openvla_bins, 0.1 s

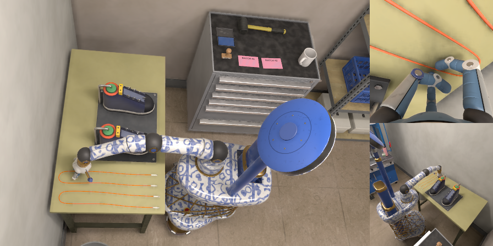R -554 257 1984, -33 42 85, -94 -11 -32, 25, tips 0 28 101, 15 8 132, -15 8 132. Base. Camera 1962, 17 -43 -89

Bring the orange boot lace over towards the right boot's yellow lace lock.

128 128 128 128 128 128 43 128 128 127 126 127 128 131 127 128 128 128 128
